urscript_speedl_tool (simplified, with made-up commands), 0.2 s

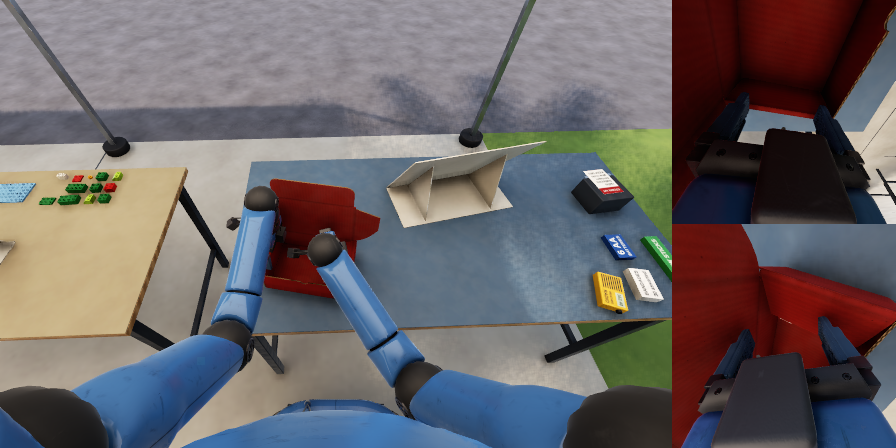R -13 751 449, 5 86 50, 23 48 -85, 93. L -188 762 461, -6 100 1, -17 0 -99, 94. Base. Head 0 54. Camera 1634, 0 81 59, 100 0 0

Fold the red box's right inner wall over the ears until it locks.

right: speedl(in_tool([0.043, 0.038, 0.046, 0.04, 0.29, 0.63]), a=5)
right: rq_move(1)
left: speedl(in_tool([0.000, 0.000, 0.000, 0.00, 0.00, 0.00]), a=5)
left: rq_move(0)
set_base([0.000, 0.000, 0.00])
set_head([0.00, 0.00])
